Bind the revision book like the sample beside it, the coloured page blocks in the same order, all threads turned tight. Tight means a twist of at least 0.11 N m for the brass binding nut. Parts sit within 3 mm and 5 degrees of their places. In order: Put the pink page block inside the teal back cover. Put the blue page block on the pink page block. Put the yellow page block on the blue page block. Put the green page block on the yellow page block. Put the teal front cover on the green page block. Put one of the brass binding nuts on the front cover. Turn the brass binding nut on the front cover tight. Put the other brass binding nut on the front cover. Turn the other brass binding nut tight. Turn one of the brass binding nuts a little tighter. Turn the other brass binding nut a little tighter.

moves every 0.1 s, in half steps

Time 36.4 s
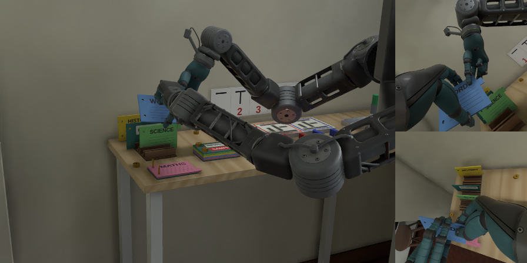C517 R486586600464555425467568565001t515538625i524553626m506554625r490543556e575599651 L478587591461566564516573434080t515502625i524407626m507407625r490459557e560586480

Rt500497500i500503500m500503500 Lr500499499
Rt500495500i500505500m500505500
Rt500489499i500514500m500511500r500498504
R501498503t500492499i499511499m500508500r500499505 Lr500499499
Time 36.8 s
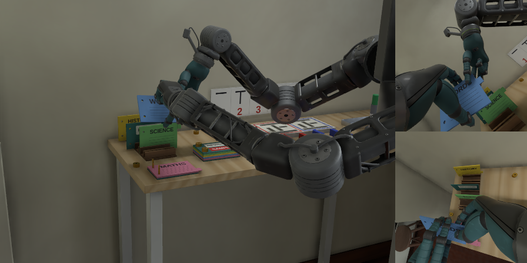C517 R486586600464555425469569565014t515532625i524560626m506561625r490542557e575599650 L478587591461566564516573434080t515502625i524406626m507407625r490458557e560586480

R509488518501498503500t500496499i499506499r500499505
R516476535503496505500r500499506 L502502501498500499500
R518474543505498504500t500501500 L509512505488498492500
R514478549508500502500r500499504 L517524505478498484500e477432480
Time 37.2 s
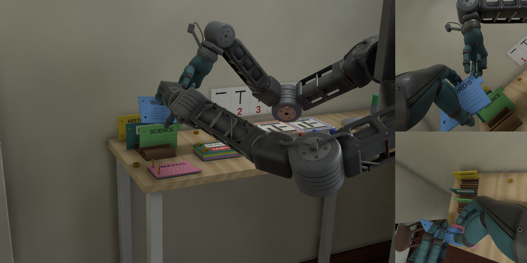C517 R489582606464556425467567566023t515528624i523566625m506565625r490540564e576598654 L480589591462569562518571431080t515502625i524406626m507407625r490457556e559583479

R502492551515500505500i500499500 L518530502473498481500e478424484
R492506556523502505500 L517532499471496478500
R489518561532502506500 L522532505469496478500
R487522565536502507500 L521534507469496478500
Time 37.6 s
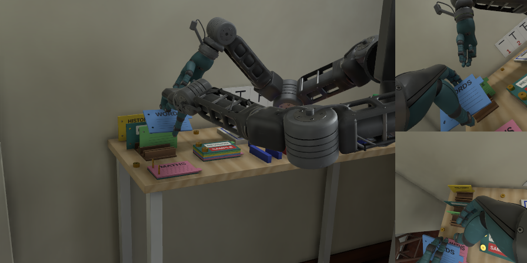C517 R488583619461566435465554576022t515528624i523565625m506565625r490540566e579595661 L484596591473585544529551419080t515502625i524406626m507407625r490457556e555568477

R485524567536502507500e518482537 L519532506471498478500
R486524565534502507500e520484536 L518532504471498480500
R486524565536502507500e521486532 L519532506471496480500
R486526563536504507500e520488529 L519534506471496480500
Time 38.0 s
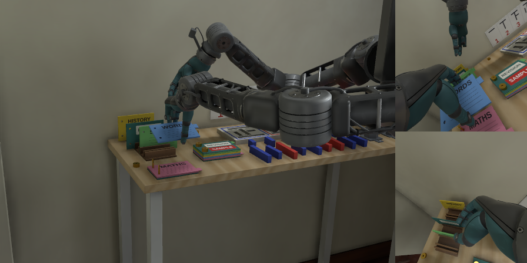C517 R485589634457578455464530588022t515528624i523565625m506565625r490540566e583592669 L489604592487596524537527411080t515502625i524406626m507407625r490457556e553561484

R484526562536504507500 L520536504473498479500
R484524564536502507500 L518536504474498481500
R486524565534502507500 L511538504481498488500
R487526561533502508500 L507542504488498492500t499484502i500507501
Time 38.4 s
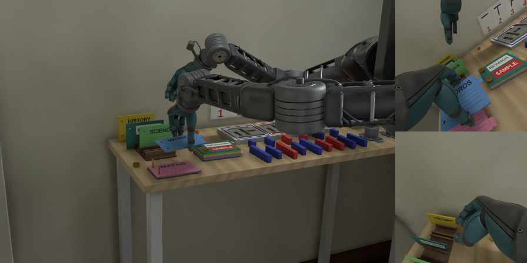C517 R481595649453585478464505593022t515528624i523565625m506565625r490540566e587590674 L493612592499600506541506409080t515502625i524406626m507407625r490457556e552559493

R482532549529502507500 L504538501
R480538536522502505500 L503526499e501508503
R479534519511502504500 L499512497
R484526505 L498502499
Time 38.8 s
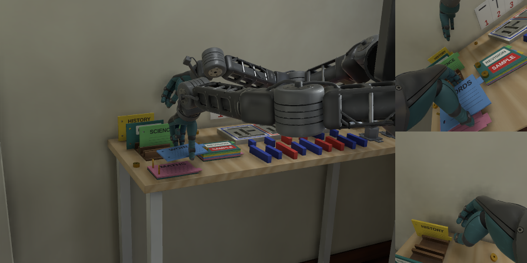C517 R477602657449586492465488593022t515528624i523565625m506565625r490540566e590591675 L493618592501600504541503409080t514502625i524406626m507407625r490457556e553561494

R490514499
hold
R500500500
Lt501484502
L499500497
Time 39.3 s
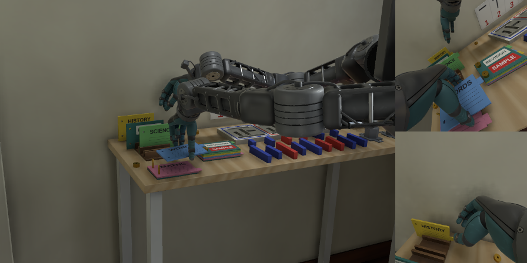C517 R476604657449586492466488593022t515528624i523565625m506565625r490540566e589591674 L493618592501600504541503409080t514502626i524406626m507407625r490457556e553561494

L489504488499502504500t501486502i499506501
L480508479498502508500t501487502m499508500
L475508473496500507500
L477508474496500507500t500488501i500505500
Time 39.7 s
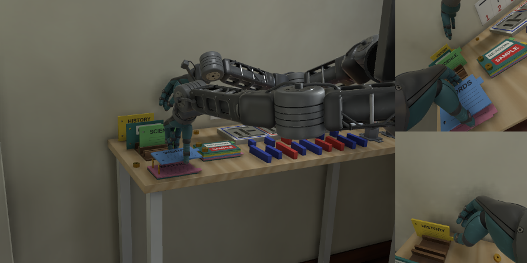C517 R476604657449586492466488593022t515528624i523565625m506565625r490540566e589591674 L489619587496600502541503409081t515502626i523406626m506407626r490457556e553562493

L485506481
L491506489499500504500
L495506496i500505501m500507500
L498508499
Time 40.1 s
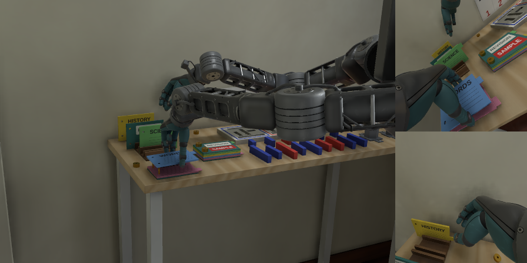C517 R476604657449586492466488593022t515528624i523565625m506565625r490540566e589591674 L487621585494600501540503409081t515502625i524406626m506407626r490457556e553563492

L499506502
L500504500
L502504501
hold
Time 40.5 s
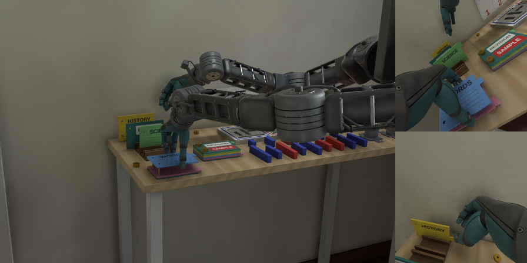C517 R476604657449586492466488593022t515528624i523565625m506565625r490540566e589591674 L487622585494600501540503409081t515502625i524406626m506407626r490457556e553563492

L502502501
L500502500
hold
Lt499489501m500507499
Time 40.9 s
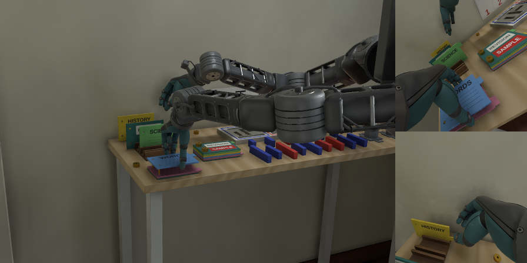C517 R476604657449586492466488593022t515528624i523565625m506565625r490540566e589591674 L487622585494600501540503409081t515502625i524406626m506407626r490457556e553563492

hold
hold
R475514498502498501500 L500504500t500486502i500506501m500508500
R450530499502496501500 L500508500500502500500
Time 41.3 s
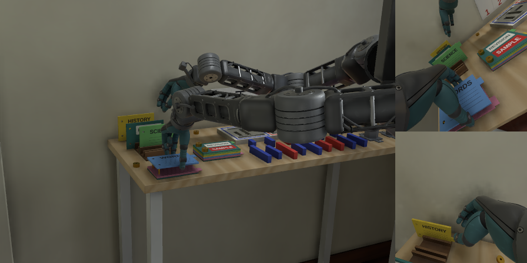C517 R473606657449586492465487593022t515528624i523565625m506565625r490540566e588592673 L487623585494600501540503409081t514502625i524407626m506407625r490457556e553564492

R447534496 L498510499t500484501i500507500m500509499
R459530495
R472528497 L500504500
R478526497
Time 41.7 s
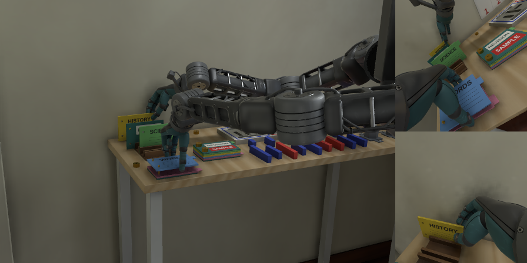C517 R465612656449586492464487592022t515528624i523565625m506564625r490540566e583593667 L487624585494600501540503408080t514502625i524407626m506407625r490457556e553565492

R484520497 L499502497
R489512501 L500502500
R495504503 Le497494501
Rm500503501e500494506 L501504503
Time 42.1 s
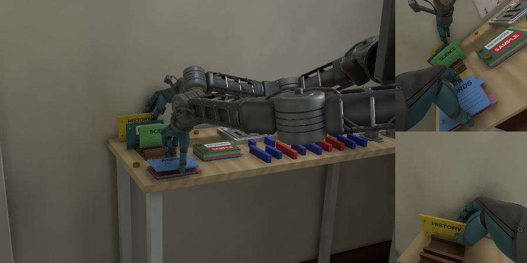C517 R463615655449585492464487592021t515528624i523565625m506564625r490540566e581594665 L487625585494600501540503408080t514502625i524407626m506407625r490457556e553564492

R499500504500498500500 L499506504
Rm500503501 L499510502
L497512501
L497512501t502484502
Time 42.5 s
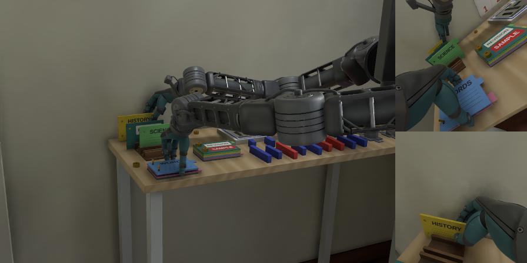C517 R463615655449585492464486592022t515528624i523565625m506564625r490540566e582593666 L487627585494600501540503408080t514502625i524407626m506407625r490457556e553565493

Rm500503500
hold
Rm500504500
Rm500504501
hold
Rm500504501
hold
L499500504
hold
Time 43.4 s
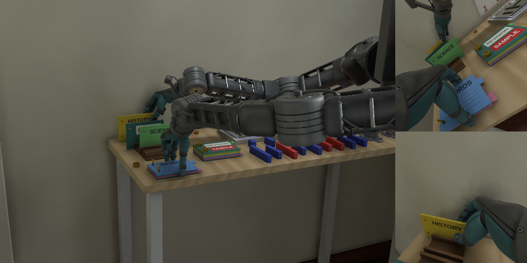C517 R463615655449585492464486592022t515528624i523565625m506565625r490540566e581593666 L487628585494600501540503408080t515502625i524407626m506407625r490457556e553566493

hold
L499500502
hold
Rt500504500i500496500m500495500 L499500502500502500500t500492501i500503500m500504500
L499500502500504500500t500501500i500501500m500501500
Ri500495500m500494499 Lt500502500i500498500m500498500
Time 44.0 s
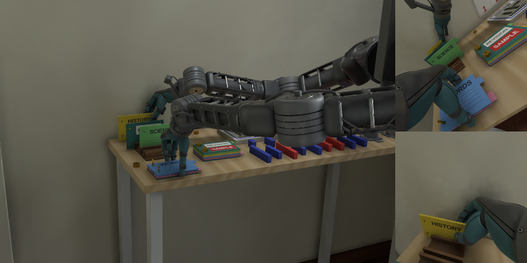C517 R463615656449585492464486592016t515531624i523562625m506562626r490540566e582593666 L487628585494600501538503408082t515504625i524407625m506407625r490457556e553566493

R499500502t500503500i500495500m500494499 L499500502500498500500t500503500i500496500m500496500
R499500502t500503500i500495500m500495500 L500488500500496500500t500505499i500491500m500486500r500501502
R499498504t500503500i500495500m500496500 L500466500t500506498m500488500r500501505
Rt500503500i500495500m500496500 L499450497504500501500i500495499m500493500r500501506
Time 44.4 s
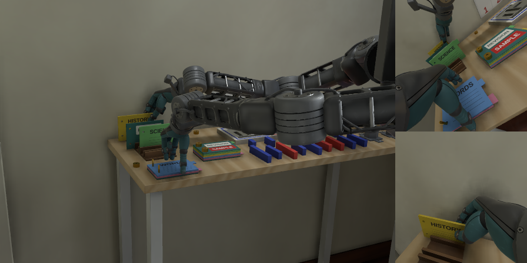C517 R463615656449586492463487592008t515534624i523557625m506556625r490540566e582593666 L487626585494600501540503408095t515508624i524398626m506397625r490458557e553564493

Rt500503500i500495500m500495500 L499444497507502504500t500502499i500497499r500501506
Rt500504500i500495500 L497444495515504507500r500501505e501484465
Rt500502499i500499499m500500499 L496442492525506512500e504494447
R501488498t501507498i499498498m500499498r500500498 L495442490531506516500r500500502
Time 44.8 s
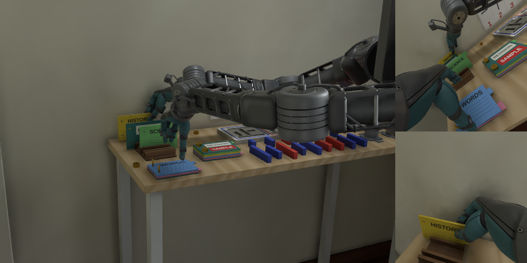C517 R462614657449585492463487592003t515535625i524552626m506552625r490540566e582593666 L486612585488599512537516408096t515511623i524395625m506394625r490460565e553561485

R501466498t501511496i499496497m500497497r500500497 L495444490532506517500r500500501
R500438500i499495498r500500497 L496444492534508517500
R499418502t501510497m499495499r500500497 L496446494534508517500
R501412496498500499500m499495498r500500497 L494446494532508517500
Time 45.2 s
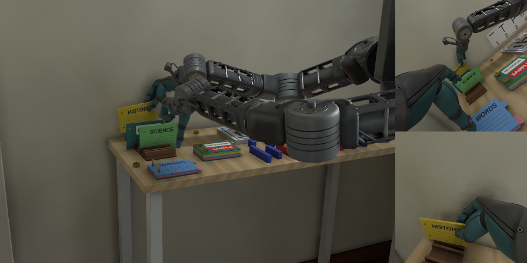C517 R462603657449585492464487592001t515537624i524553625m506553624r490540563e579590667 L485599584477590537528542414096t515511623i524395625m506394625r490460566e556567474

R504414489494500498500r500500497 L494444492532506517500
R511434472486500498500m500496498r500500497e484476497 L494444492534506517500
R522462450477500495500 L494446492534508517500
R532484434471498493500r500501497 L496456494529506515500
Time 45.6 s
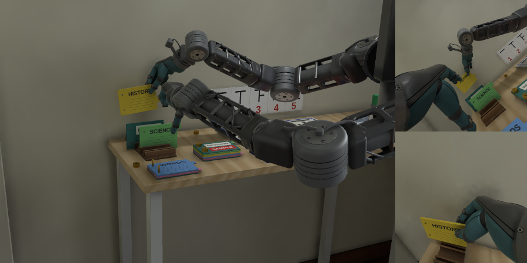C517 R465588650450585483464497593001t515537624i524553625m506552624r490540559e576585666 L483586583469575559517565426096t515511623i524395625m506394625r490460566e559578470

R532496426467498492500 L497468497520504511500
R531498424464498493500 L499480497513502506500
R531498424463498492500r500501499
R533500424463498490500
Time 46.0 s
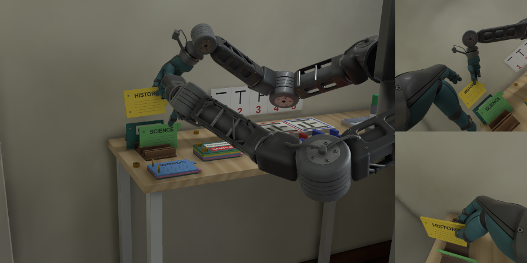C517 R472588633455580461463523590001t515537624i524553625m506552624r490541557e575590661 L482581582466566567512573433096t515511623i524395625m506394625r490460566e561584471

R533500424465498491500e497520478
R533498424464498493500r500501499
R533498424464498493500
R533500422465498491500
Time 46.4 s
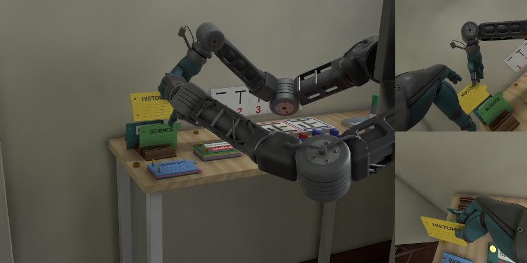C517 R479587618459571443464545582001t515537624i524553625m506552624r490542556e574595656 L482581582466566567512573433096t515511623i524395625m506394625r490460566e561584472

R533500424465498491500
R527498435468498494500
R519500454477498495500
R510500474487498496500
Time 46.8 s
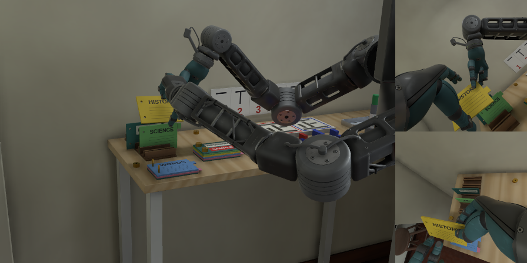C517 R485586601464556426466566567001t515537624i524553625m506552624r490543555e575601649 L483582582466566567512573433096t515511623i524395625m506394625r490460566e561584472

R505500491
hold
hold
hold
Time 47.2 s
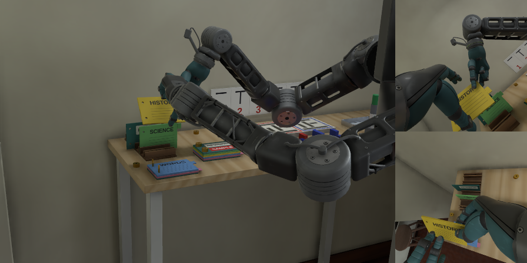C517 R486586600465555424467568565001t515537624i524553625m506552624r490543555e575601648 L483581582466566567512573433096t515511623i524395625m506394625r490460566e561584472

hold
hold
L499500497
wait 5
Rt502511496i498495498m500497499
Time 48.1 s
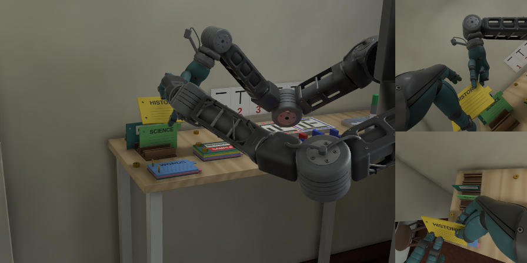C517 R486586600465555425467568565001t515537624i524553625m506552624r490543555e575601648 L482582582466566567512573433096t515511623i524395625m506394625r490460566e561584471

hold
hold
hold
hold
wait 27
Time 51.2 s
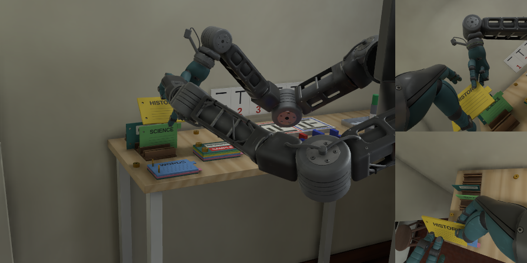C517 R486586600465555425467568565001t516537624i523553625m507552625r490543555e575601648 L482581582466566567512573433096t515511623i524395625m506394625r490460566e561584471

Rt501510497i500495499m499496498
hold
hold
hold
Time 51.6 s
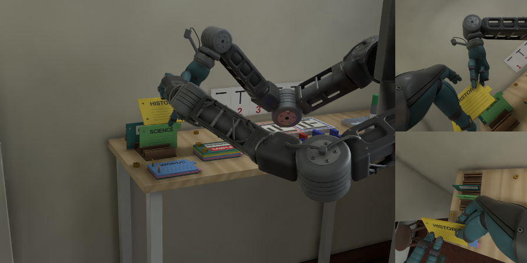C517 R486586600465555425467568565001t515537624i524553626m506552625r490543555e575601648 L482581582466566567512573433096t515511623i524395625m506394625r490460566e561584471

hold
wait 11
Ri498495498m500497499 L498504514499492491500e490476497
L493510527499484485500e484456499
L490512530499482485500
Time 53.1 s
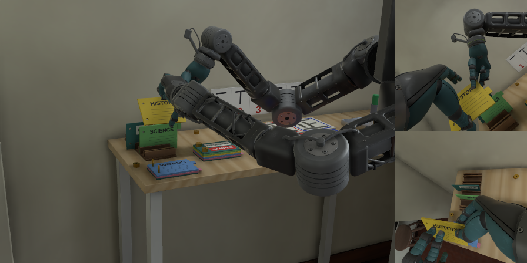C517 R486586600465555425467568565001t515537624i524552626m506552625r490543555e575601648 L482582584466568565518572433096t515511623i524395625m506394625r490460566e560579471

L490516526498486487500
L491518522499492491500
L493516517499496496500
R500500500 L494512511
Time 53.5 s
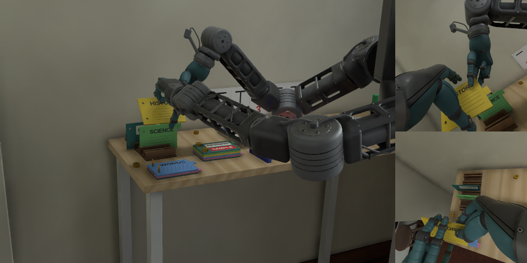C517 R486586600465555425467568565001t515537624i523553626m506552625r490543555e575601648 L480586590467572561530570435096t515511623i524395625m506394625r490460566e557574474

L496508507
hold
hold
hold
hold
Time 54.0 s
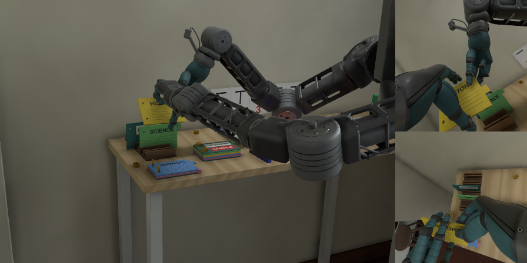C517 R486586600465555425467568565001t515537624i523553626m506552625r490543555e575601648 L479587591467572561530570435096t515511623i524395625m506394625r490460566e557575475

L500500500501502504500t500497501i500503501m500503500
L501500498500504506500t500490502i500511501m500512500
L501502498
L500500500499502502500i500503499m500505500
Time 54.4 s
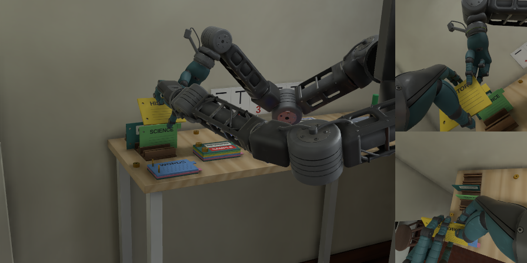C517 R486586600465555425467568565001t515537624i523553626m506552625r490543555e575601648 L479587590466571562527570434084t515504625i524405626m506404625r490460566e558577476

Lt499500500i500497499
L500500500t500494501i499501501m500503500r500500499
L500500500501498498500t501485502i499506502m500507500r500500497
L500500500501496496500t501480501i499510501m500510500
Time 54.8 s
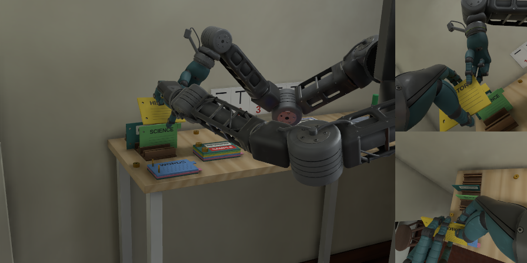C517 R486586600465555425467568565001t515537624i523553626m506552625r490543555e575601648 L479588590466571562527570434081t515501625i523405626m506405625r490459564e558577476

Lm500510500r500500497
Lr500500497
Li500507501
Lr500500497
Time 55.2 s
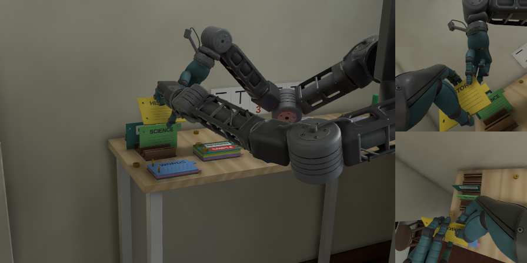C517 R486586600465555425467568565001t515537624i523553626m506552625r490543555e575601648 L479587590466571562528570435080t515501625i524406626m507406625r490459561e558576475

Rt501508497i499496498m500498499
R500500500498502499500t500503499i500499499m500499499 Lr500499497
R500500500497504497500t500499500i500501500m500501500
Rt500497500i500503500m500503500
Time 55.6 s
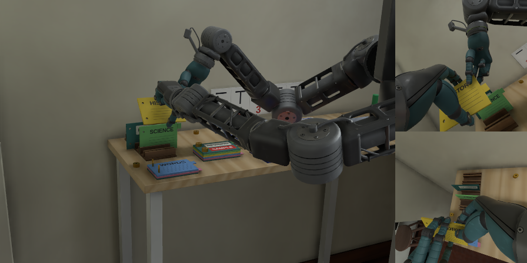C517 R486586600464555424468569565003t515536624i524553625m507553625r490543555e575601648 L479587590466571562528570435080t515501625i524406626m507406625r490459557e558576475

Rt500495500i500505500m500505500 Lr500499499
Rt500490500i500512500m500512500r500498505
R501498503t500493500i500510500r500497506
R507488517502498501500t500498500r500498507
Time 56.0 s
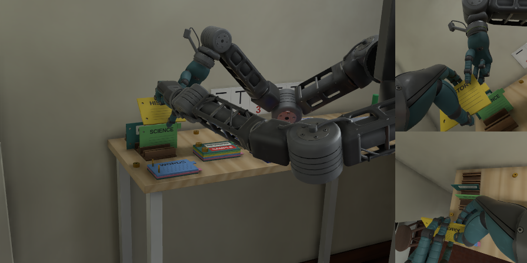C517 R486586600464555424469569565018t515528624i524562625m507562625r490541558e575601648 L479587590466571562528570435080t515501625i524406626m507406625r490458556e558576475

R516476535503498503500r500500506 L502502501498500499500
R519472544505498504500e510490535 L511514506487500494500
R520478542507498504500e513482546 L519530506473500485500
R516494541515498505500r500500501e518476556 L520536504468500483500
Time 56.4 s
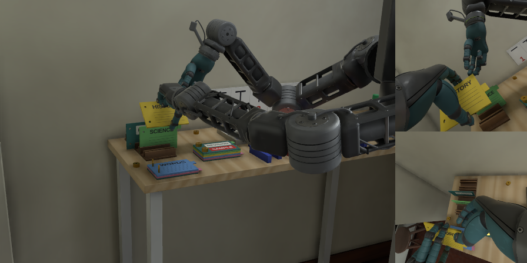C517 R490581609464557426466566567023t515528624i524566625m507566625r490541565e577599655 L482591591470578554532562428080t515501625i524406626m507406625r490458556e556569475

R513512538526498504500e521480551 L522538505466500483500
R513522538532498506500 L523540507466500483500
R513526538536498507500 L522538505466500483500
R514528536536498507500 L522538505466500483500e492462537
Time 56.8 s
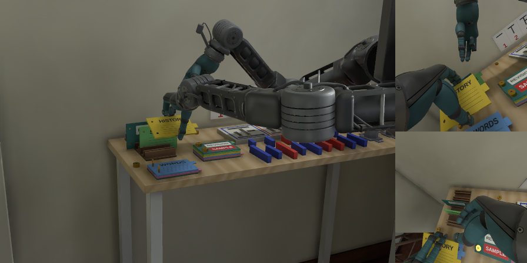C517 R493586617462570440462548579023t515528624i524566625m507566625r490540566e582596664 L487600591481593533538538416080t515501625i524406626m507406625r490458556e553558480

R513528538536498507500 L523538507466500483500e492464546
R513528538536498507500 L522540509466500483500
R513528538536498507500 L522540509469500484500
R514528536536498507500 L517544507476500488500
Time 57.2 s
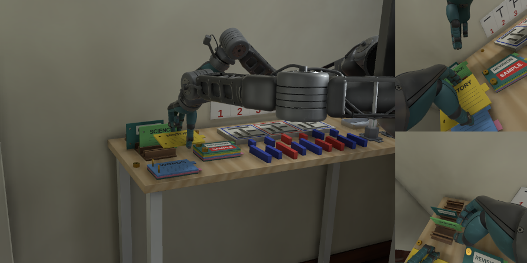C517 R496592626459581459459523588023t515528624i524566625m507566625r490540566e587595671 L492609592493599509541511410080t515501625i524406626m507406625r490458556e552553490

R512530533533498508500 L510546503485500493500
R504534527529498507500 L504540499493500496500
R496540518522498505500e519496512 L503528499
R492536506512500502500e510500503 L500514500
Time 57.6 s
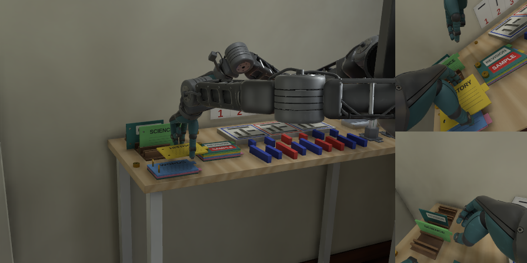C517 R497599633455586477457502590023t515528624i524566625m507566625r490540566e593594676 L494618592497600502542503409080t515501625i524406626m507406625r490458556e552556495

R490528499e501504496
R490514497
R496504499
hold
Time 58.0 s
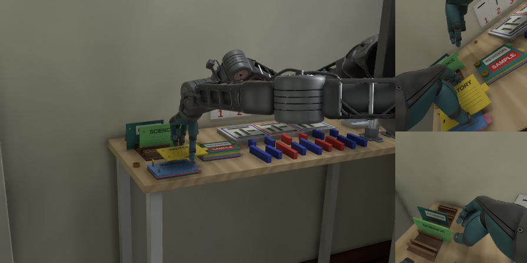C517 R495603633455587478457500590023t515528624i524566625m507566625r490540566e593594675 L493618592497600502541503409080t515501625i524406626m507406625r490458556e552556495

hold
R478514491502500501500 L489502488497502501500t500484501i500507501r500499499
R457528484 L477506474t500485501i500506501m499508500
R454532481 L472508468496500499500
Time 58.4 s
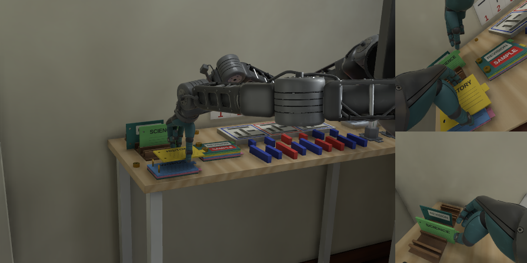C517 R491606631455587479457499590023t515528624i524566625m507566625r490540566e590596672 L491619590497600501541502409080t515501625i524405626m507405626r490457556e552557494

R465530485499502502500 L476506471496500499500t500486501
R478526491 L483504482
R483524495 L489504488
R487518496 L496506494t500487501i499505501
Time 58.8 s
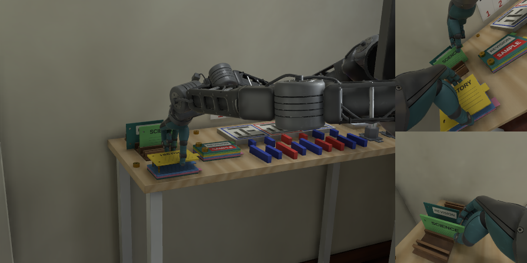C517 R484613629454587479458499591023t515528624i524566625m507566625r490540566e587598668 L487620585497600499541501409080t515501625i524405626m506405626r490457555e552558494

R491510495 L499508497
L498506499m500508500
R500502500 L497504501i500506500
L501502503
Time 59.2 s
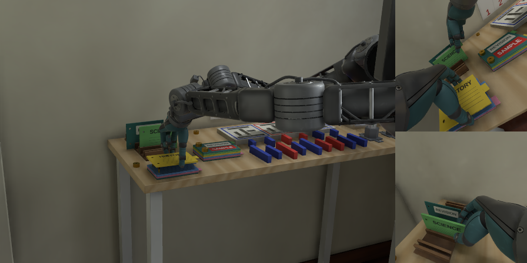C517 R484614628454586479458499591023t515528624i524566625m507566625r490540566e587599667 L487621585497600499541501409080t515501625i523405626m506405626r490457555e552559494

L504502501
L503502499
L498502499
hold
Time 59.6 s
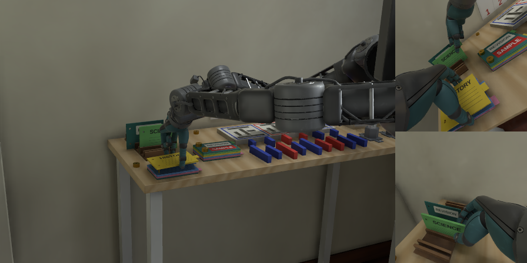C517 R484614628454586479458499591023t515528624i524566625m507566625r490540566e587599667 L487622585497600499541501409080t515501625i523405626m506405626r490457555e552559494

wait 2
Lt499487501
Rt500504500i500496500m500496500 L500500500
L502506501497500501500t499489501i500505501m500507500
Rt500504500i500495500m500496500 L502510501497500503500i500504501
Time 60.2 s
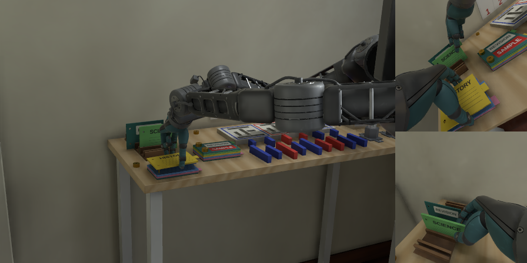C517 R484614628454586479458499591017t515531624i524563625m507563625r490540566e587599667 L487622585497600499541500409080t514501625i523405626m506405626r490457555e552560494

R499500502t500503500i500495500m500496500 L502510501m500506500
Rt500503500i500495500m500496500 L500506500t500489501
R499500504t500503500i500495500m500496500 L498504499
Rt500503500i500495500m500496500 L498502499t500490501
